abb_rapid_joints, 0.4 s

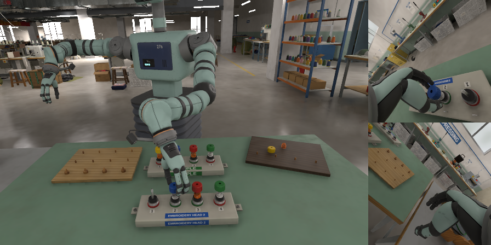R joints 26 91 -24 123 91 -61 42, 429 -331 203, 0 -1 -100, 94 34 0, 50, tips 12 8 105, 20 71 106, 5 70 106. L joints 52 27 -15 54 33 -104 103, 632 369 80, 0 0 -100, -48 -88 0, 37, tips 13 -14 105, 20 -65 106, 5 -64 105. Torso joints 319. Base. Camera 1058 604 457, -84 -40 -37, -41 91 -3
T_ROB_R: MoveAbsJ [26.0,90.7,-24.4,122.7,91.3,-61.4,41.7], vmax, fine, tool0;
T_ROB_R: g_MoveTo 50.1;
T_ROB_R: Set_thumb [12.4,7.8,104.9];
T_ROB_R: Set_index [19.9,70.7,105.7];
T_ROB_R: Set_middle [5.4,70.3,105.6];
T_ROB_L: MoveAbsJ [52.3,26.9,-15.3,54.1,33.2,-103.8,102.7], vmax, fine, tool0;
T_ROB_L: g_MoveTo 37.3;
T_ROB_L: Set_thumb [12.5,-14.5,104.6];
T_ROB_L: Set_index [19.7,-64.5,105.6];
T_ROB_L: Set_middle [5.2,-64.4,105.4];
Set_torso [319.3];
Set_base [0.0,0.0,0.0];

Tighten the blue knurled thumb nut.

T_ROB_R: g_MoveTo 50.6;
T_ROB_R: Set_thumb [12.4,7.7,104.9];
T_ROB_R: Set_index [19.9,70.9,105.7];
T_ROB_R: Set_middle [5.3,70.7,105.3];
T_ROB_L: MoveAbsJ [52.3,26.9,-15.4,54.0,33.0,-103.5,102.7], vmax, fine, tool0;
T_ROB_L: g_MoveTo 30.7;
T_ROB_L: Set_thumb [12.5,-19.0,104.6];
T_ROB_L: Set_index [19.7,-60.0,105.6];
T_ROB_L: Set_middle [5.2,-61.0,105.4];
Set_base [-0.3,0.0,0.0];
